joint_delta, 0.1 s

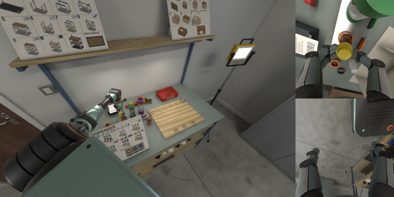R joints -25 3 45 1 -12 -87, 74 -277 641, 14 -4 -99, 5 100 -4, 126, tips 0 -75 146, 12 74 147, -12 74 147. L joints 13 44 65 43 -85 62, 445 577 981, 0 0 -100, -19 -98 0, 35, tips 0 27 145, 12 -24 146, -12 -25 147. Torso joints 933. Base. Head 35 43. Camera 120 49 1699, 59 42 -69, 57 -82 0

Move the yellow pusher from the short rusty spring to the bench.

R499500501499500501500i500500500 L429567531582527469485t500487496i500510497m500511497 B500500500 E499500
